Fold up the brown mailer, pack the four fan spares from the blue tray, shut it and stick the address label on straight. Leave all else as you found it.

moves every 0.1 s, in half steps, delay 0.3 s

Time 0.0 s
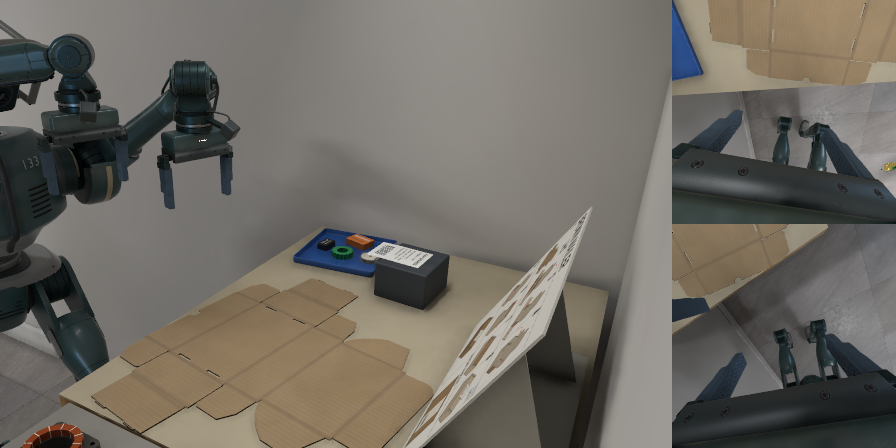C522 R393580491500600500429500430110e321540475 L436592507500600501429500430110e420550578

hold
B503499504
B510496515
B520493530
B529490544
B537488556
B543487564
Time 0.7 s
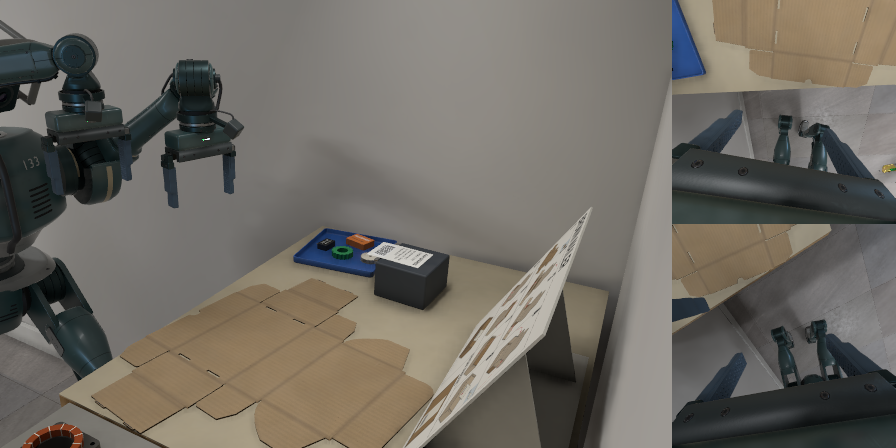C522 R396580491500600499431500428110e323540474 L439592508500600501431500428110e420550579

B547486569
B548486571
B547486571
B543487566
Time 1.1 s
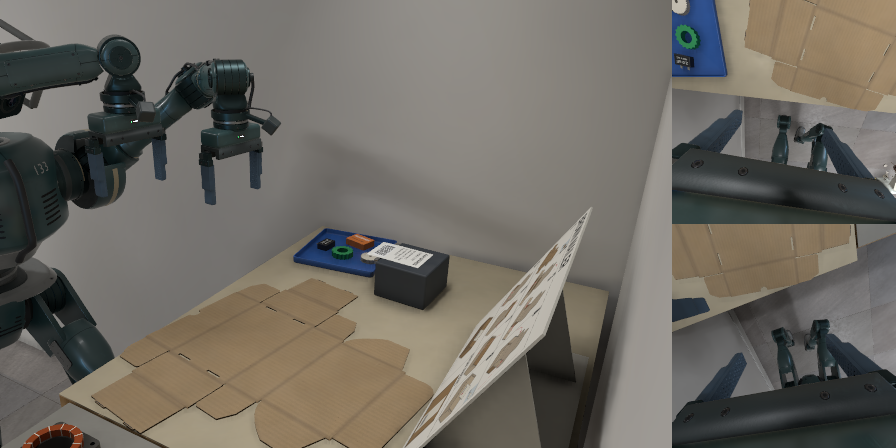C522 R414580492500600500445500417110e343540463 L453592516500600501445500417110e422550582

B538488558
B531490547
B523492534
B513495520
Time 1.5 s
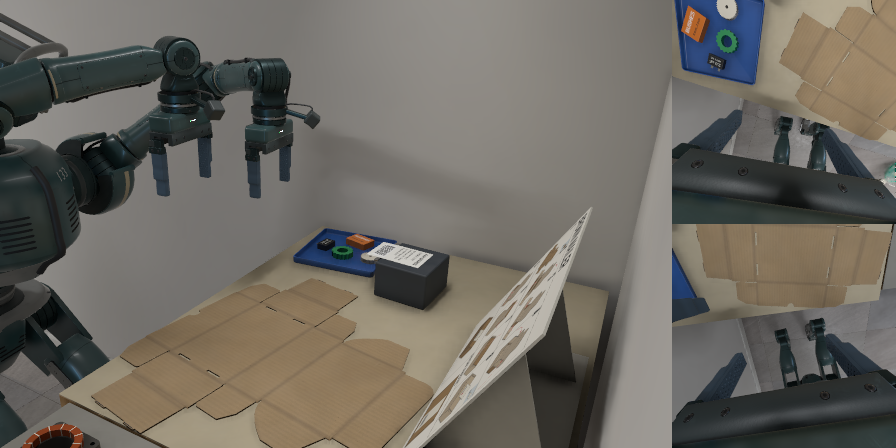C522 R435581497500600500463500407110e373540454 L469592528499600500463500407110e425550587

hold
hold
hold
hold
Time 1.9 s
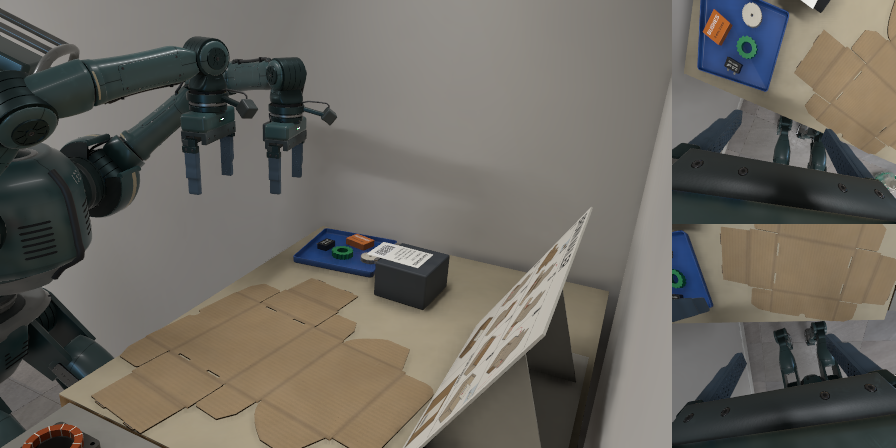C522 R444581500500600500472500404110e388540451 L475592535499600500472500404110e425550589

hold
hold
hold
R500496500 L500496500
R500488500e500488500 L500488500e500488500
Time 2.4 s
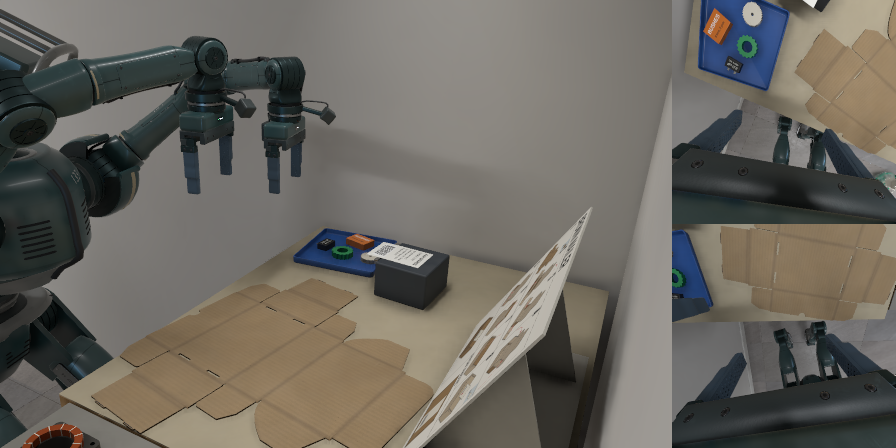C522 R443580500500600500471500404110e388540452 L474592535499600501472500404110e425550589

R500478500e500476500 L500478500e500476500
R500470500e500468500 L500470500e501468502
R500462500e500462500 L500462500e500462500
R500454500e501458502 L500454500e499458498
R500450500e499458503 L500450500e499456498
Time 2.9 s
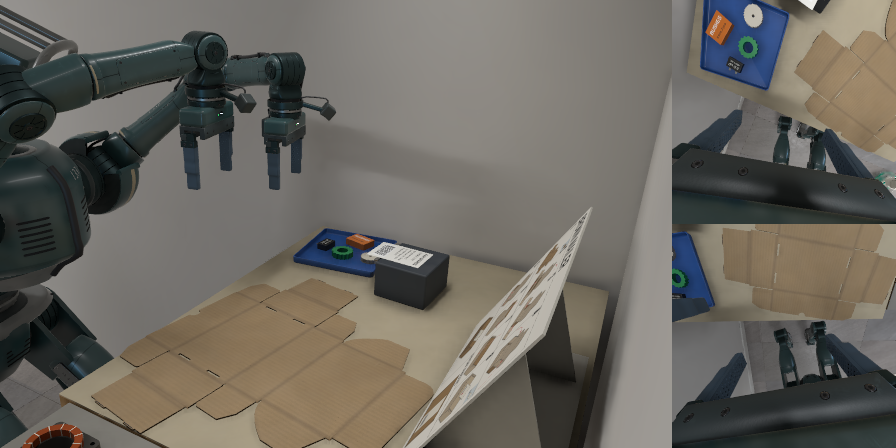C522 R443578500500600500471500404110e388538452 L474589535499600500472500404110e425548589

R500452500e499458503 L500452500e499458498
R500458500e500460500 L500456500e500458500
R500460500e500460500 L500460500e500460500
R500462500e500460500 L500462500e500460500
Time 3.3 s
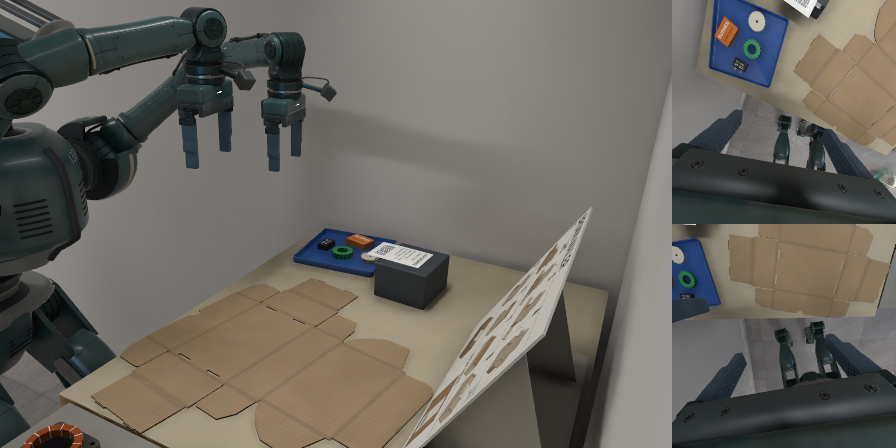C522 R443566500500600500471500404110e388527452 L474578535499600501472500404110e425536589

R500460500e500460500 L500460500e500460500
R500462500e500460500 L500462500e500460500
R500460500e500460500 L500460500e500460500
R500460500e500460500 L500460500e500460500
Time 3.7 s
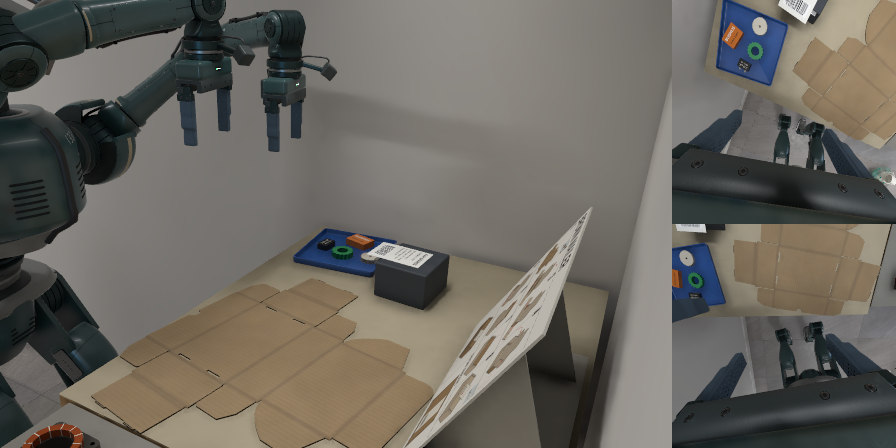C522 R443559500500600500471500404110e388520452 L474570535499600501472500404110e425530589

R500458500e500460500 L500458500e500460500
R500460500e500460500 L500460500e500460500
R500462500e502460499 L500464500e500460500
R500462500e500460500 L500462500e500460500
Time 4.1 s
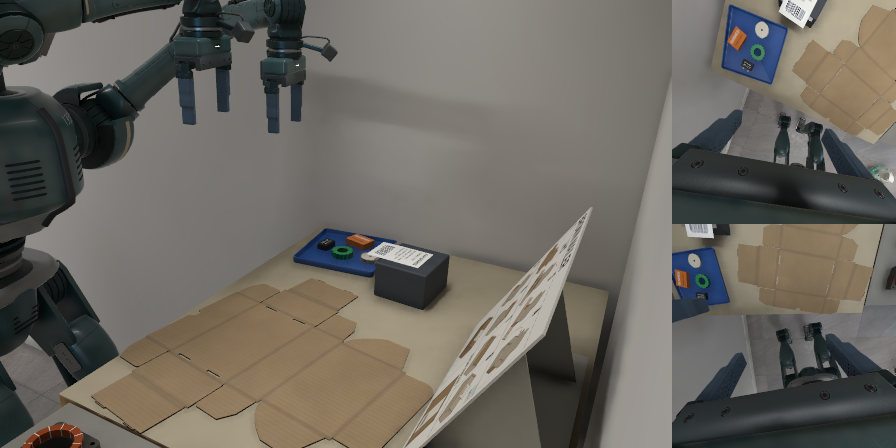C522 R443550500500600500471500404110e388511452 L474561535499600501472500404110e425521589

R500460500e500460500 L500458500e500460500
R500460500e500460500 L500458500e500460500
R500460500e500460500 L500462500e500460500
R500462500e500460500 L500464500e500462500
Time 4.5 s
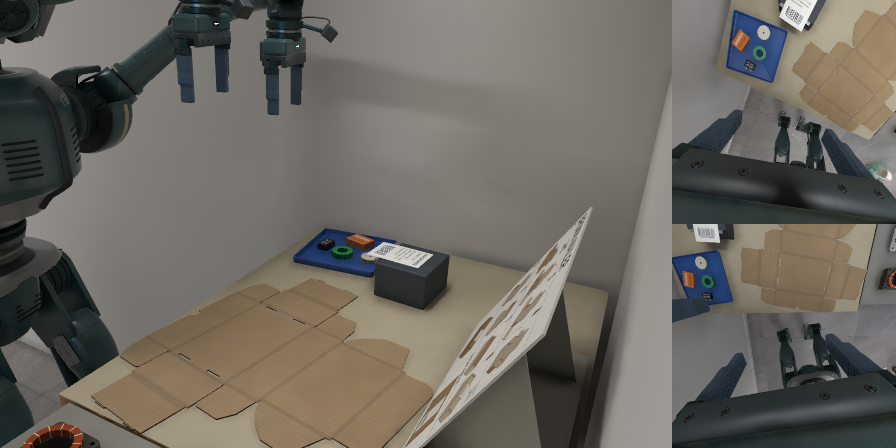C522 R443541500500600500471500404110e388503452 L474553535499600501472500404110e425512589

R500462500e500460500 L500462500e500462500
R500460500e500460500 L500460500e502462499
R500460500e500460500 L500460500e500460500
R500462500e502460499 L500462500e500460500
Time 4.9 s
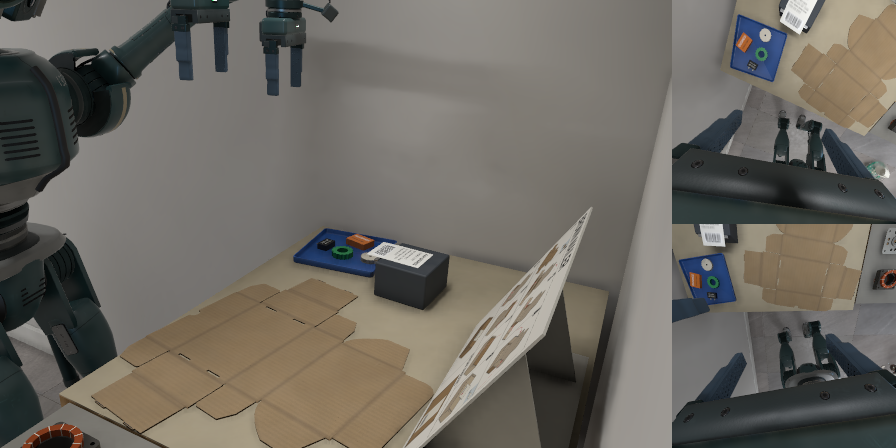C522 R443532500500600500471500404110e388494452 L474544535499600501472500404110e425503589

R500468500e501462497 L500466500e501462502
R500476500e500464496 L500476500e501466504
R500486500e501478497 L500486500e501480502
Re502492499
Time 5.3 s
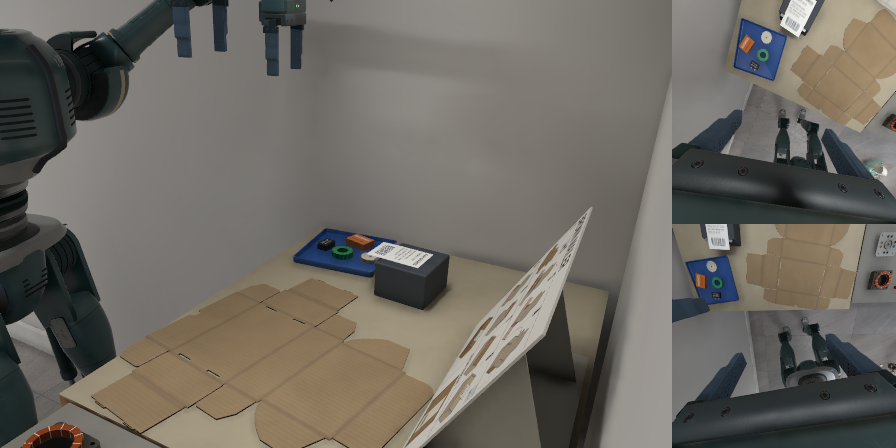C522 R443524500500600500471500404110e388485452 L474535535499600501472500404110e425495589

hold
hold
hold
L500500500
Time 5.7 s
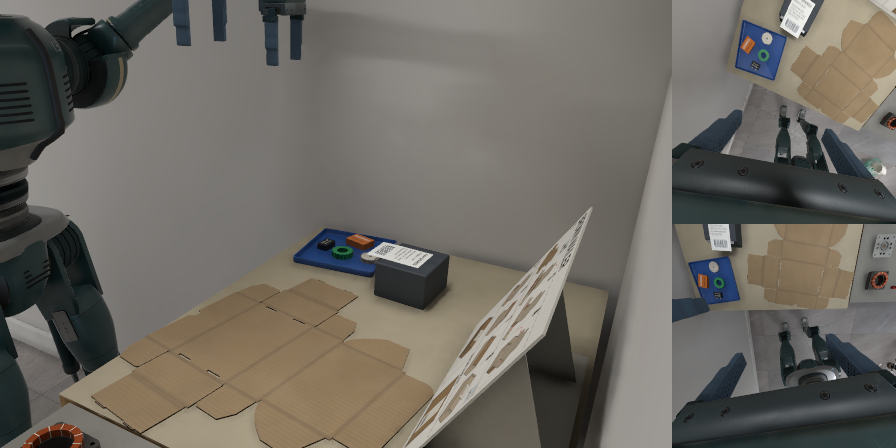C522 R443520500500600500471500404110e388480451 L474532535499600501472500404110e425490590

L501506497502502499500
L502516493504504500500
L502524489504508500500e515514490
L504532483506512500500e522524490
L503542480508514499500e527530486
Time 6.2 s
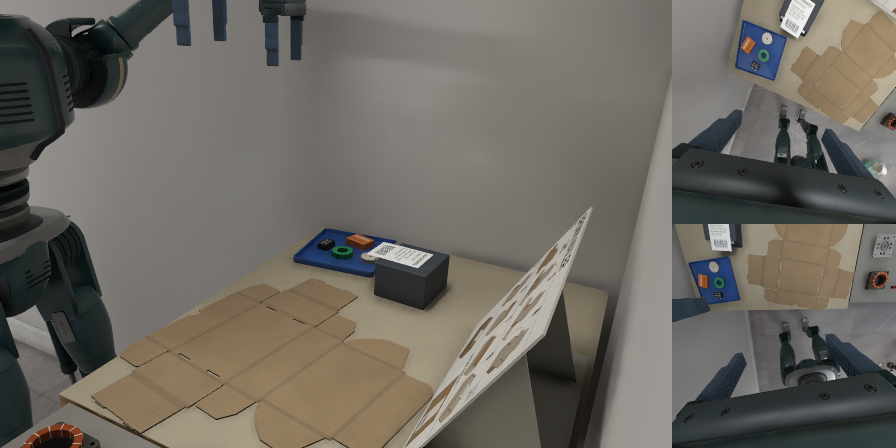C522 R443520500500600500471500404110e388480451 L474532534500600501471501404110e425490589

L502552476510516498500e530534482
L502558471510518498500e532540482
L501564468508520499500e535546478
L499570464508522499500e535554478
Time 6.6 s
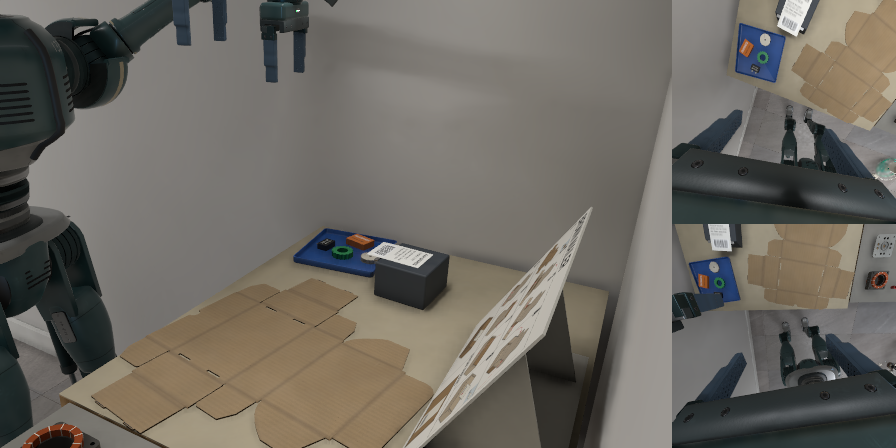C522 R443520500500600500471500404110e388480451 L475541530500600507462507408110e431497586

L498572460506524498500e534562477
L494576455503526497500e534572477
L489578453500526496500e530574478
L486578452498526494500e526582479
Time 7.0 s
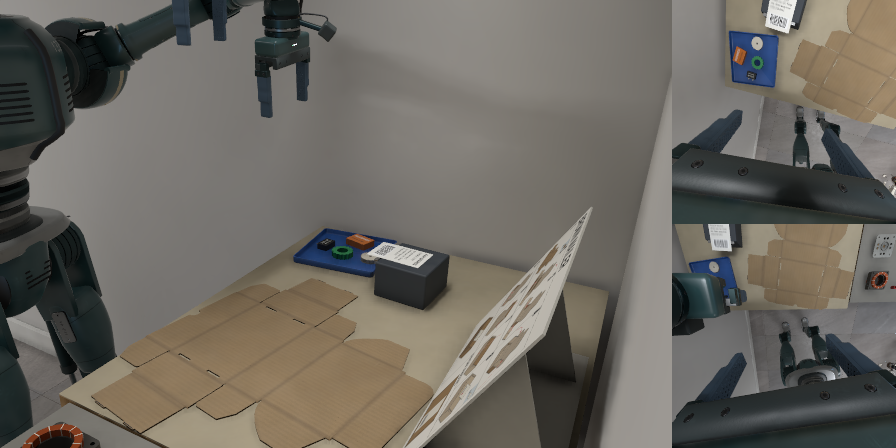C522 R443520500500600500471500404110e388480451 L475554524502599513450512414110e437505582

L485576450496524495500e521588481
L483574449492522495500e515594484
Re500500500 L480568452489520493500e509596484
L479564455487516494500e502598482
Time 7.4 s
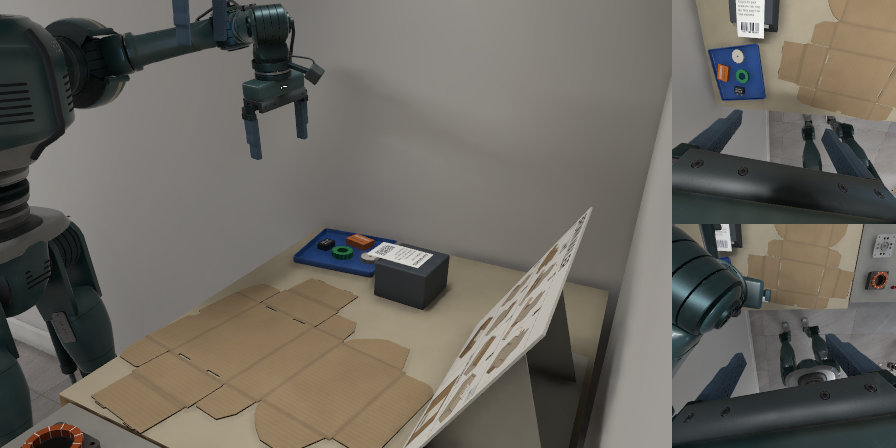C522 R443520500500600500471500404110e388480451 L473570514508599513434515426110e444521577

L479560457485512495500e494600489
L483554461483508494500e488596490
L484548468483504494500e480596493
L486544475483500494500e474592495
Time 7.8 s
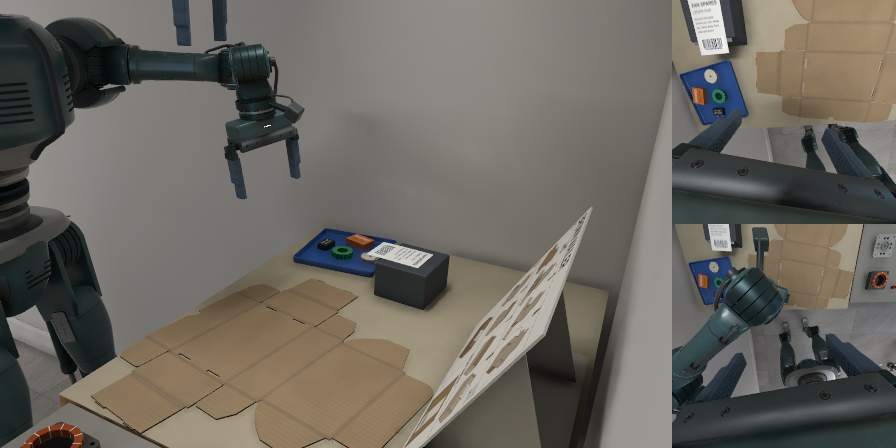C522 R443520500500600500471500404110e388480451 L468586503513599504425513436110e446542573

L489540483483496496500e470586499
L492536490483494496500e466580500
L497534497485490495500e462574502
L499532503488488496500e460568500
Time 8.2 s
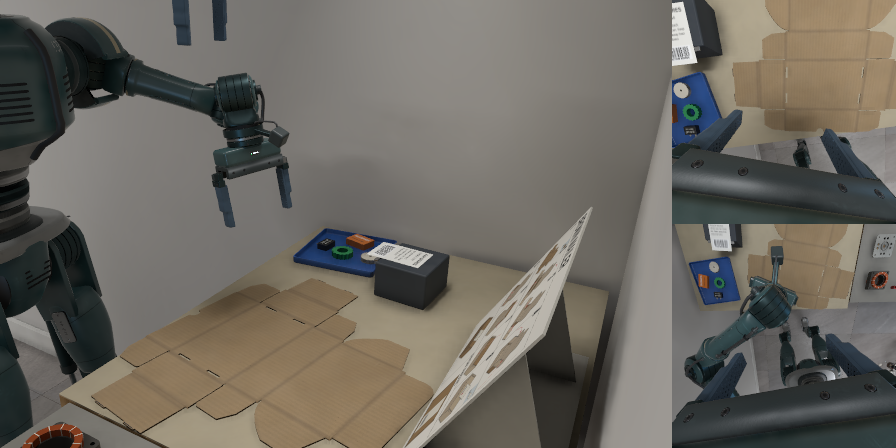C522 R443520500500600500471500404110e388480451 L465597496518598491423508437110e442563572

L498528507490488497500e462558502
L500526511492488497500e463550503
L503524514495488498500e465544505
L502520516495488498500e469536503
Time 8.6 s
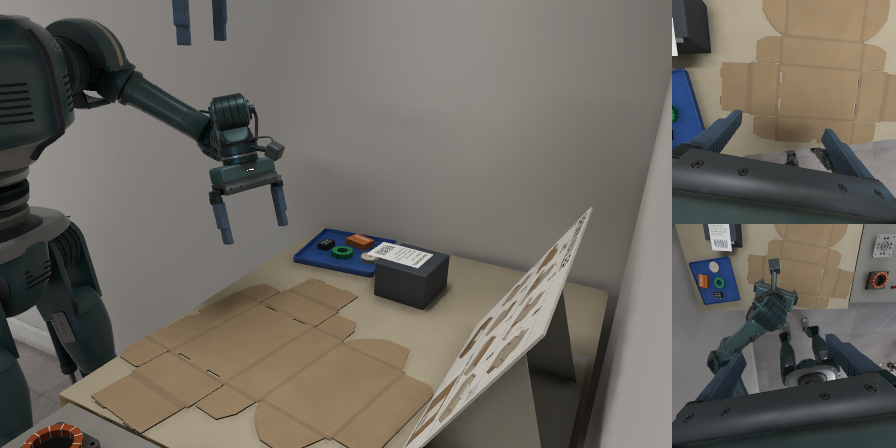C522 R443520500500600500471500404110e388480451 L464604495521596482428503431110e433580572

L501518515495490498500e474530504
L501514513497492499500e480522503
L501510508500494500500e485512501
Le491506499
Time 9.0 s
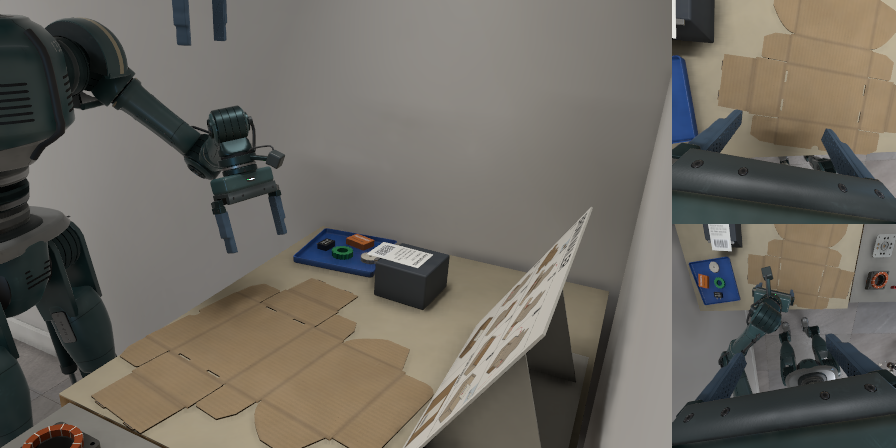C522 R443520500500600500471500404110e388480451 L464609498525594479434501425110e426589572

L501502502
hold
hold
R501506497500500500494 L496502501499500498460
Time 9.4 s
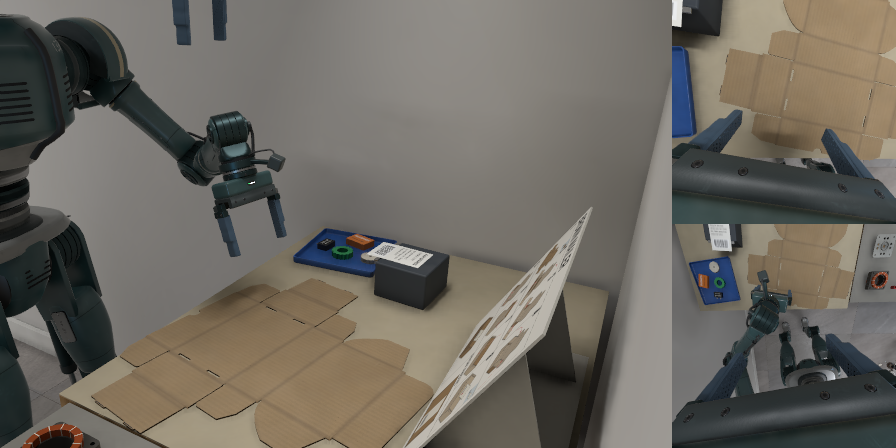C522 R443520500500600500471500404110e388480451 L464611500527594479438500422110e422593573

R505540479499504498500 L485508506496500495460
R509580460499508498500 L475516512495500493460
R508596452499510498500 L468520512495500491460
R509598452499510498500e504516454 L466522513493500492460
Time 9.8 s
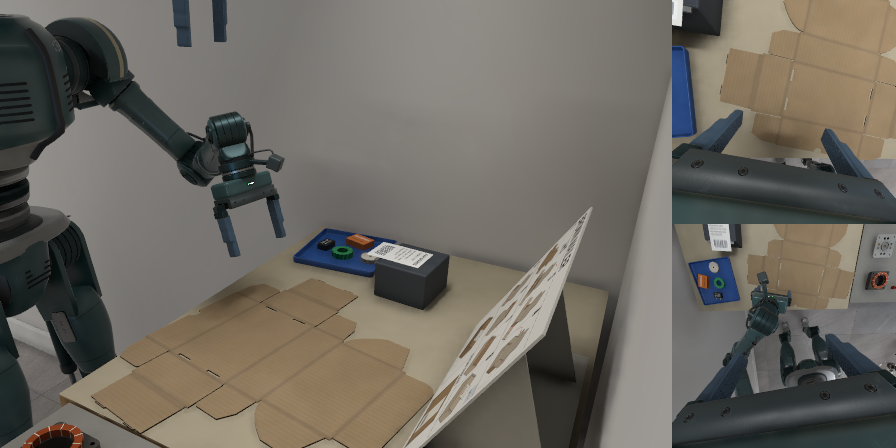C522 R444522499501600500471500404105e388480451 L464612500528594478438500422104e422593573

R508596454499510498500e505516462 L467522515493500492460
R508596454499510498500e507520463 L468520516493500492460
R509598452499510498500 L467520515493500492460
R509596452499510496500 L466522513495500491460
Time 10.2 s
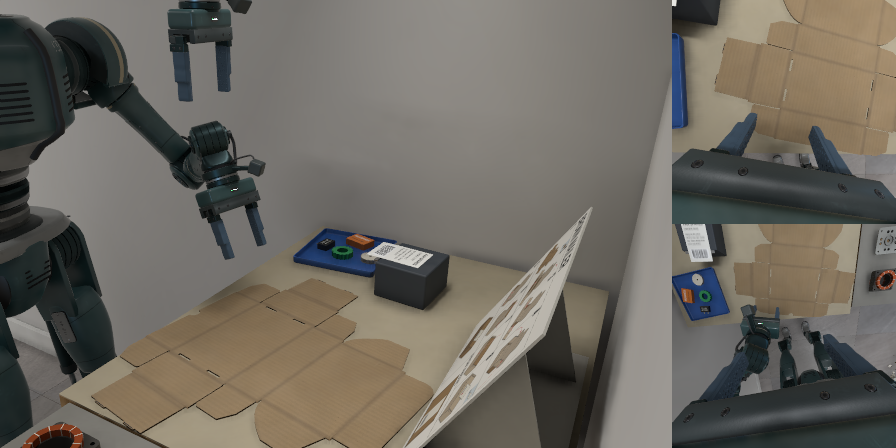C522 R446543489502600499464500407104e389483440 L457616503533591474438500422068e416597580

R509596452497510497500 L467522515495498491460
R510594453497510499500e514528480 L467522515493498494464
R510596453499510498500e514530482 L467522515493500494500
R509598452499508496500e519544471 L467520515495500491500
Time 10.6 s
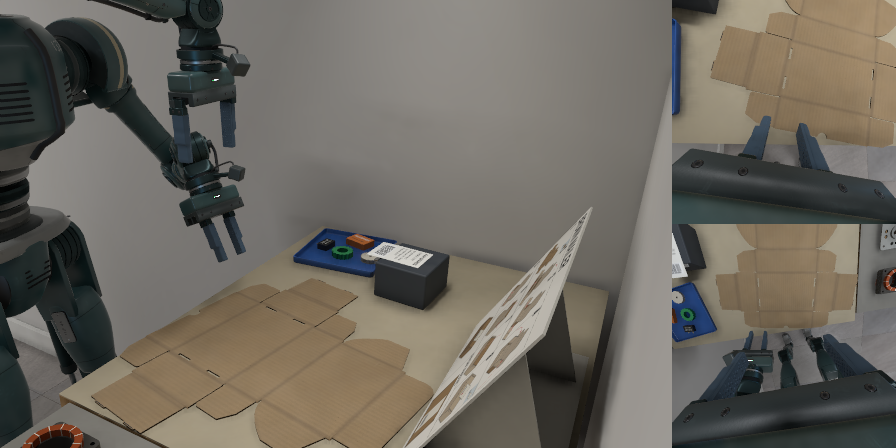C522 R448564479504600498457500410104e392489432 L449621506539587469438500422032e408600588

R509596452499508496500e522566455 L467520515495500491500
R509596452499510498500e521576454 L467522515493500492500
R510596453499510498500e517578459 L469522514493500492500
R510596453499510496500e511578462 L469520514495500491500
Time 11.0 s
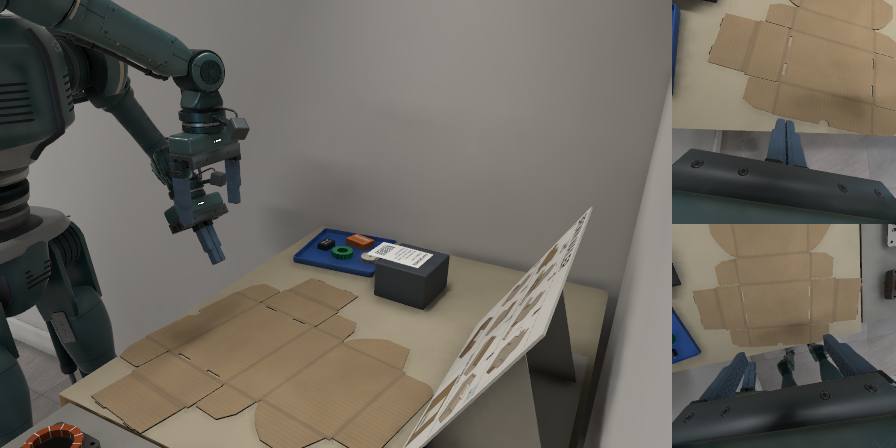C522 R450586468505600496451499413104e396497427 L442625509544583466438500421000e399602596

R510596453499510496500e509580467 L470522511495500491500
R510596453499510496500e504578471 L476524509493500492500
R508596454499510496500e502574478 L483530506495500493500
R509594460499508498500e500576483 L490532502495500493500
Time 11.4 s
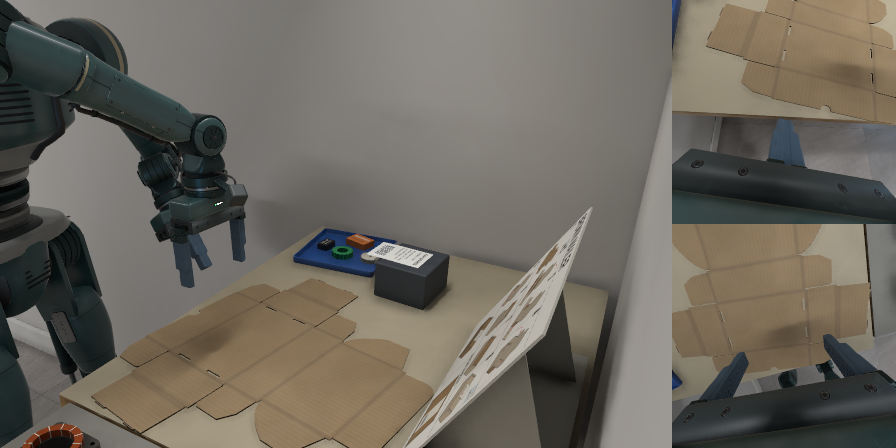C522 R452607458507600495444500417104e399514418 L435630512549578462438500421000e391601604

R505592473497506499500e501578491 L497530499496500495500
R501588487 L503530497497500497500
R501570497 L507526495497500497500
R499548503 L511524494
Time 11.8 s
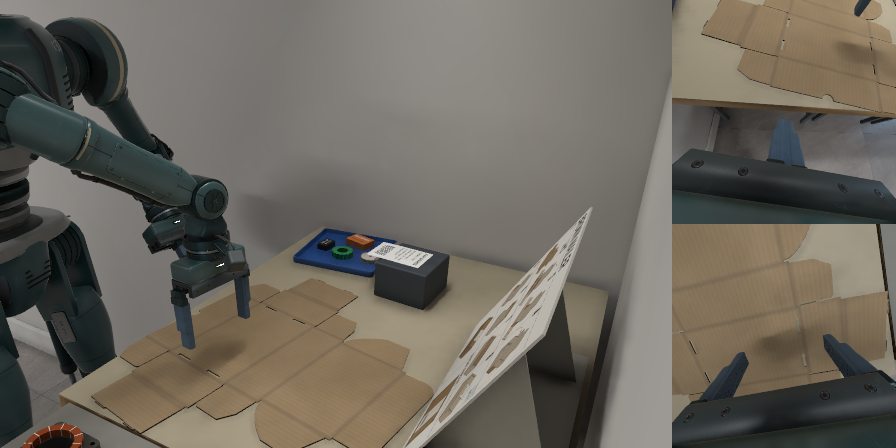C522 R454628448507600494439500421104e400531413 L431636513553574458438500421000e384600608

R489524515 L512524491499500498500
R476518526 L514524491499500498500
R464518539 L514522492
R461520543e502510506 L512522493497500499500
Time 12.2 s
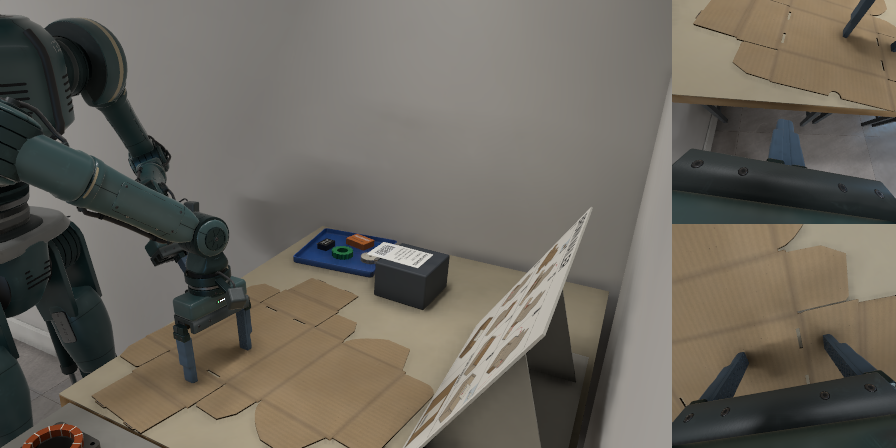C522 R454640448509599493438500421104e401542414 L433642512555572457438500421000e382601608

R459520543e498522501 L510522492
R462520540e498522501 L510522492499500498500
R473520525 L507514495
hold
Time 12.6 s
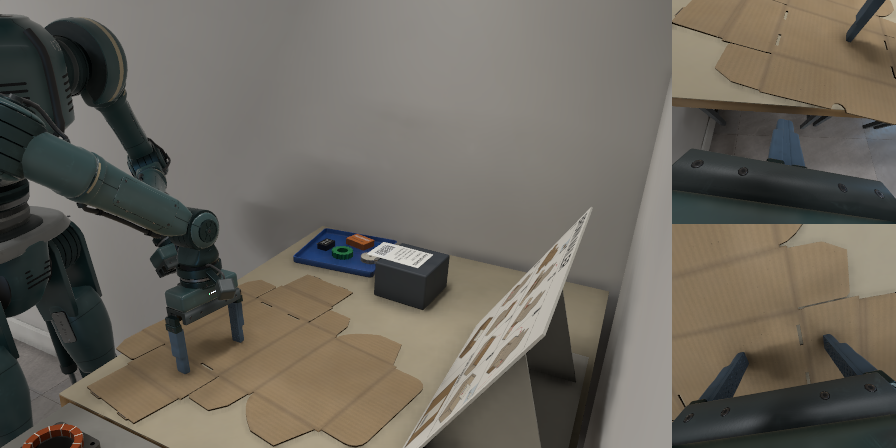C522 R450639454510599492438500422104e402541415 L436647510555571456438500421000e382603605

R486518509
hold
R488518507
L502498499
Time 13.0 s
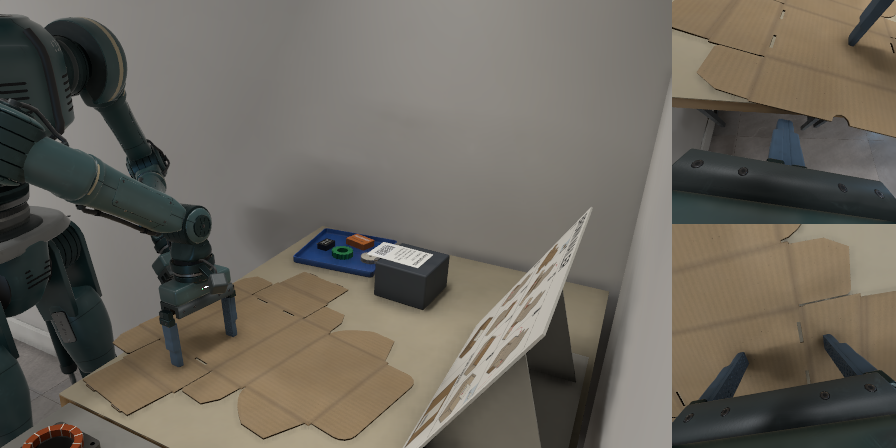C522 R447640458510599492438500422104e402543415 L437649509556570456438500421000e382603604

R489520506 L510490498500504500500
R489522506 L518480496500506500500
L514474497
L506470500
L511458494
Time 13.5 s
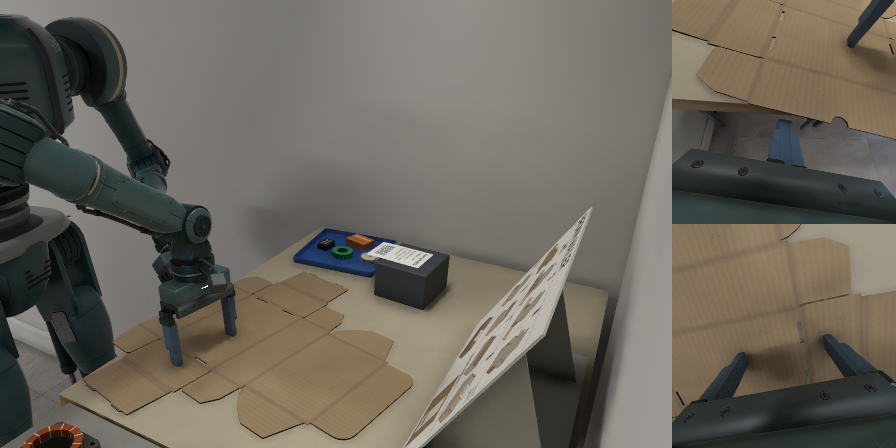C522 R447640458510599492438500422104e402543415 L438648509555570455437500422000e384603604

L518448487
L528442479e539500483
L534448472
L540458465
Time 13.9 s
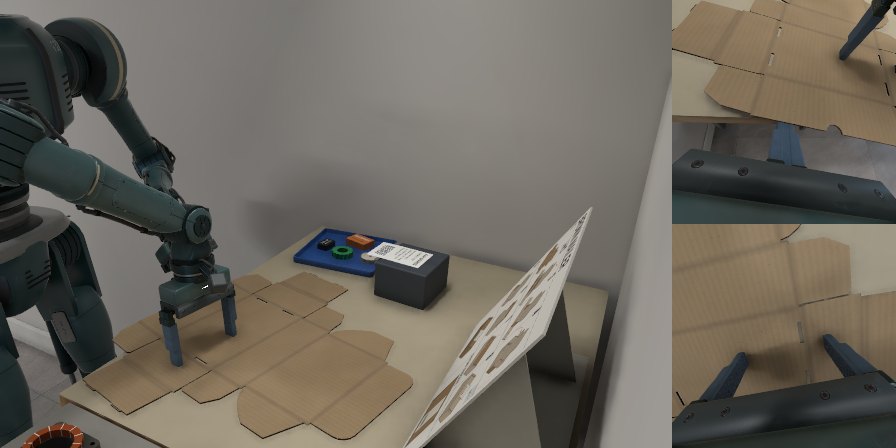C522 R447640458510599492438500422104e402543415 L439642509554571455436500423000e386602605

L545470461
L551484459
L551498459
L550514462
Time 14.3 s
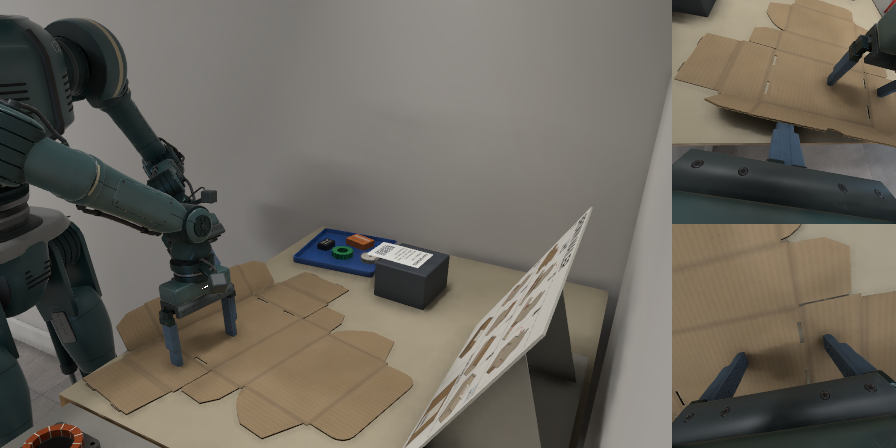C522 R447640458510599492438500422104e402543415 L445632504554571455436500423000e394602600

L545526466
L533530475
L518524487
L492494507501500502500
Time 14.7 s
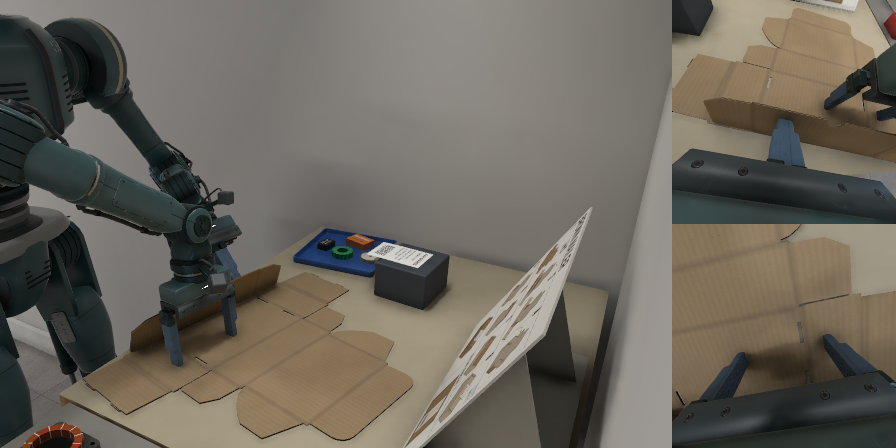C522 R447640458510599492438500422104e402543415 L455631496555571455436501423000e400604590

L471470530504500505500
L461450549512500515500
L466444562517500523500e529470532
L484460581519500523500
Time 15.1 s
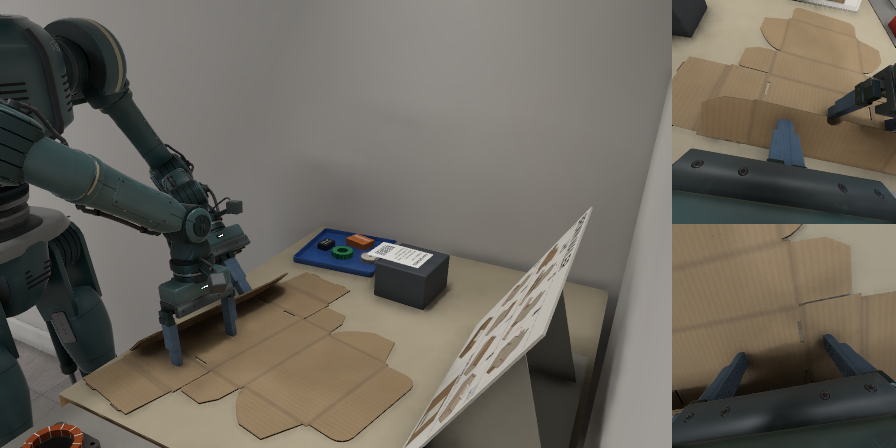C522 R447640458510599492438500422104e402543415 L457633494555571455436500423000e401604588

L501480598519500521500
L514492604516500520500
L519496600513500518500
L511500564509500512500
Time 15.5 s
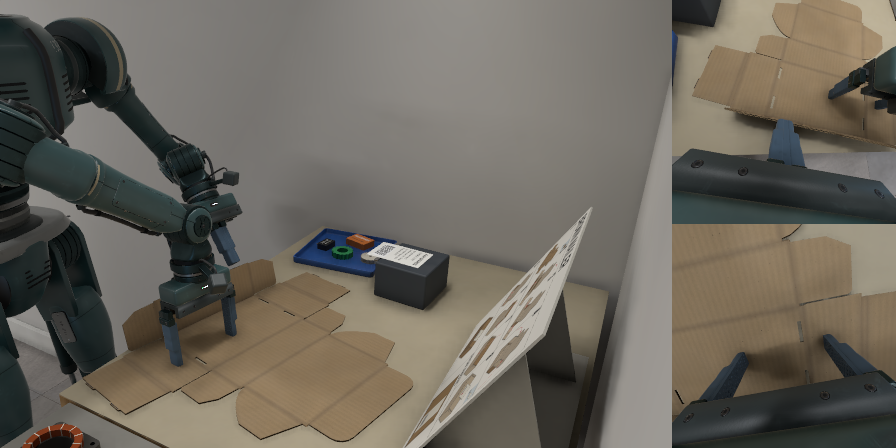C522 R447640458509599493438500422104e402543415 L451622510543583465436500423000e406596600

hold
hold
L502500499
L504506499
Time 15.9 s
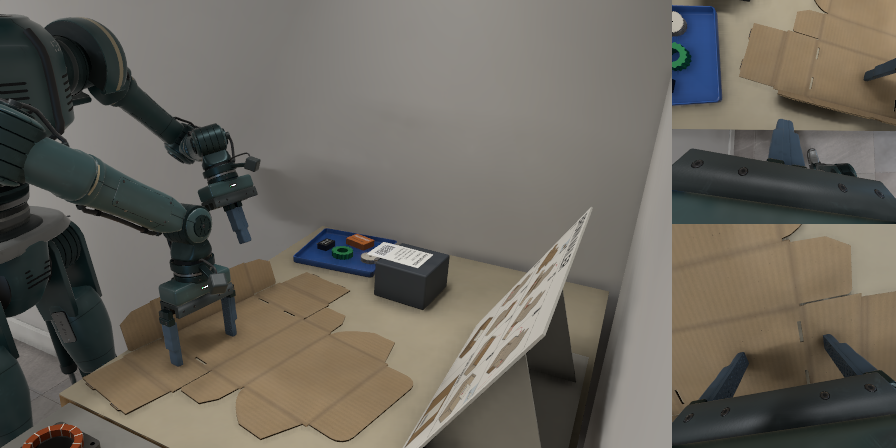C522 R447640458509599493438500422104e402543415 L453621526535589471436500423000e406590609

L517534489
L528564479501502502500
L536576476
L538570477500502500500
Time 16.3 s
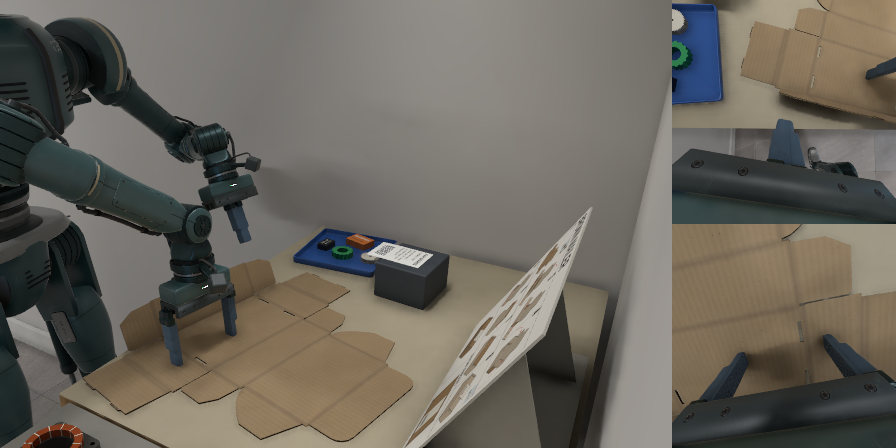C522 R447640458509599493438500422104e402543415 L453621527534589472436500423000e406590609

L543544477
L545514477
L542492469500500506500
L535484461501500515500
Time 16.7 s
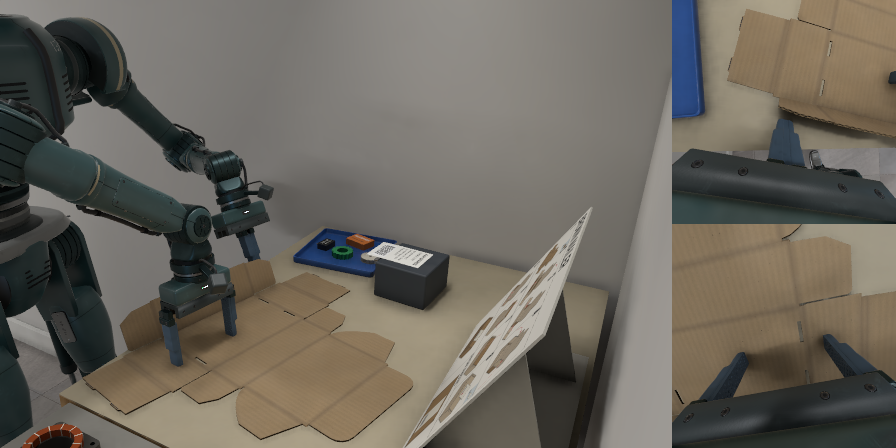C522 R447640458509599493438500422104e402543415 L460636522533590471435500424000e406594602

L523484447500502523500
L508490437499502532500
L490498433501504536500
L476506436503504535500
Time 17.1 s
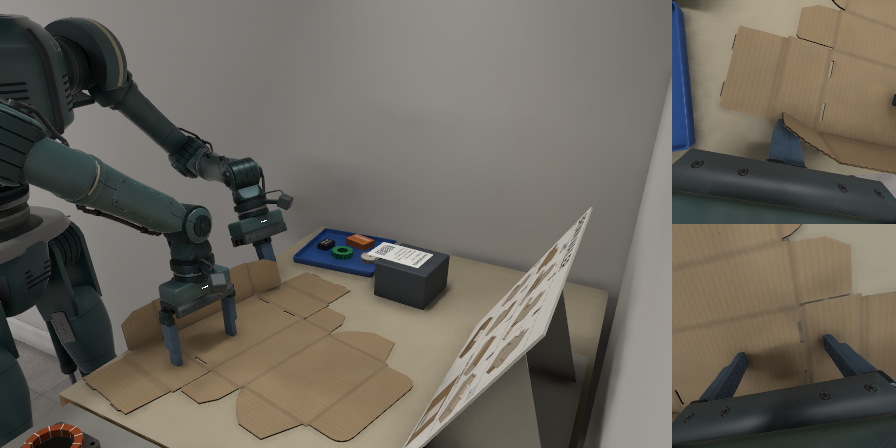C522 R447640458509599493438500422104e402543415 L469636515528592472435497424000e413595593

L461512446509504529500
L450514457512504519500
L450514474
L463510493
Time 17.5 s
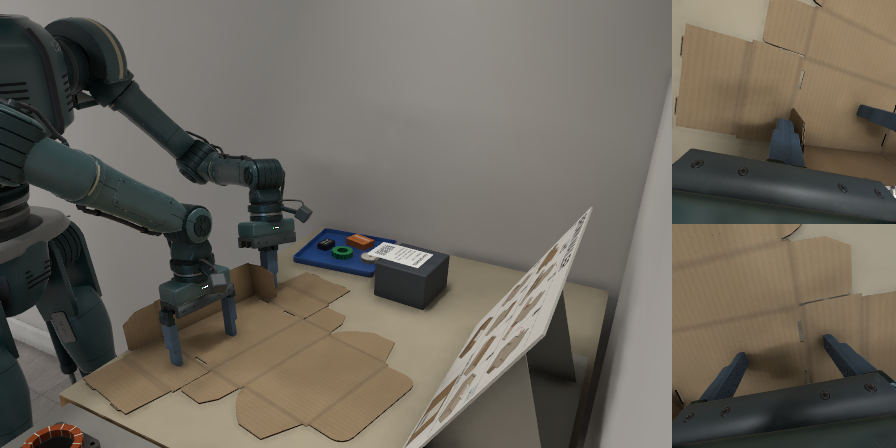C522 R447640458509599493438500422104e402543415 L468635502504596472436481425000e421593576

L510500509497500499500
L554484518494498496500
L560454529492498490500
L544428532492498484500
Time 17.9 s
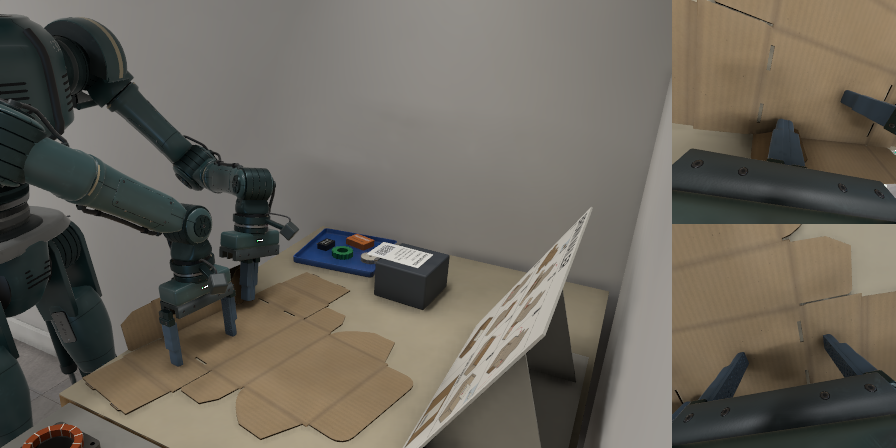C522 R447640458509599493438500422104e402543415 L457637496496597477436480425000e420595571

L541420525496496482500
L551432511503498486500
L572468492509500490500
L592502478512500493500
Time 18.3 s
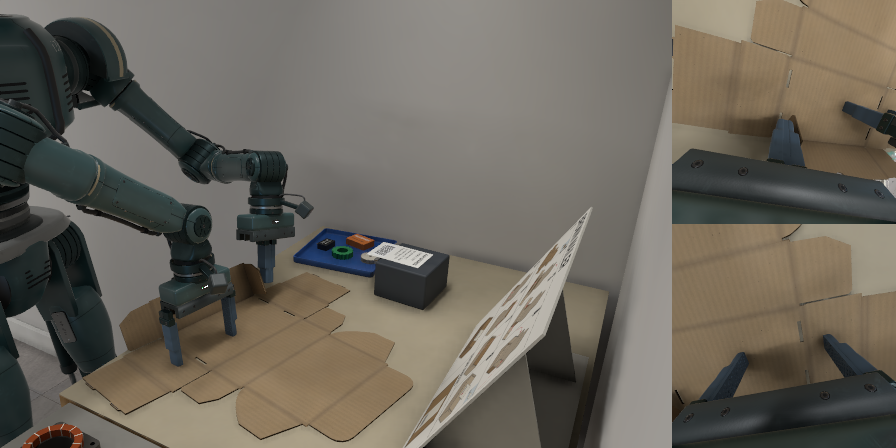C522 R447640458509599493438500422104e402543415 L468628501503596472436481426000e423591576

L599518473512500493500
L599520473512500493500
L588534478511500494500
L574552481509500495500
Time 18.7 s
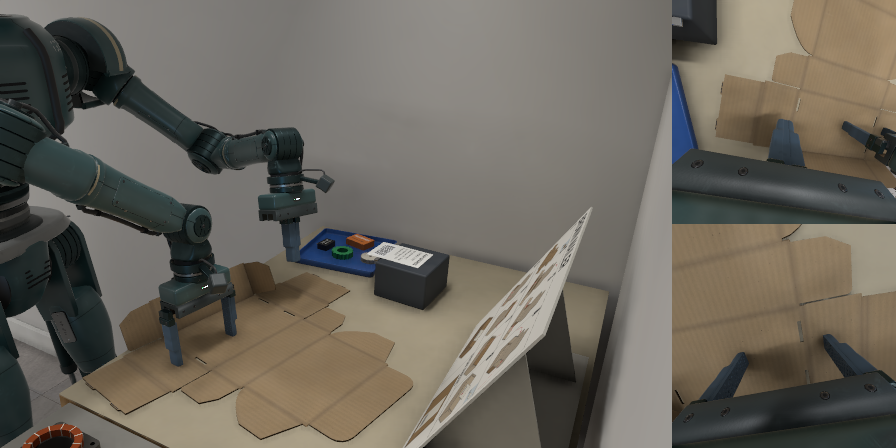C522 R447640458509599493438500422104e402543415 L483620501511597477435490424000e430584570

L547572489507500495500
L519582495
L504572499
L502548499
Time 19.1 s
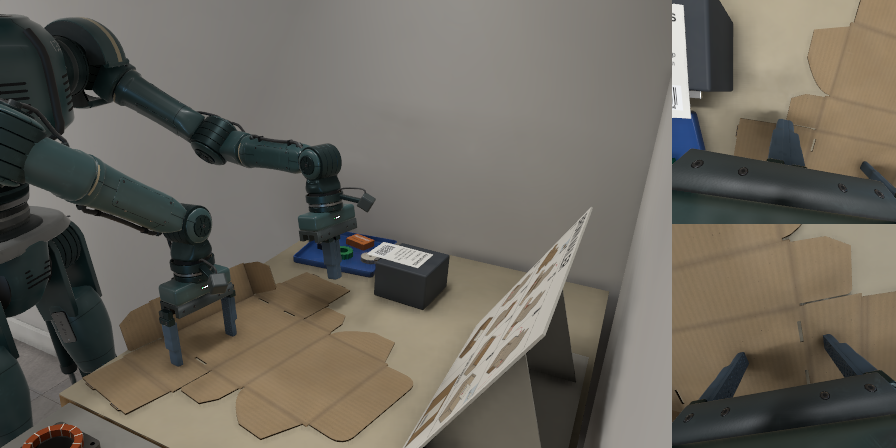C522 R447640458509599493438500422104e402543415 L502627496515598485435498424000e436573552

L502524499
hold
L500508500
hold
